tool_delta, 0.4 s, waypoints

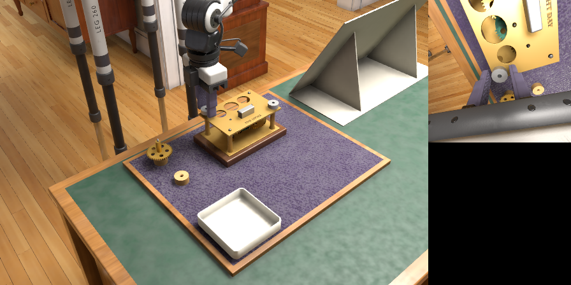R -41 585 857, -1 100 0, 54 0 -84, 32. Base. Camera 697, -3 63 78, 100 4 0

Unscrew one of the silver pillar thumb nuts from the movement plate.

R500500500500500560500 B500500500
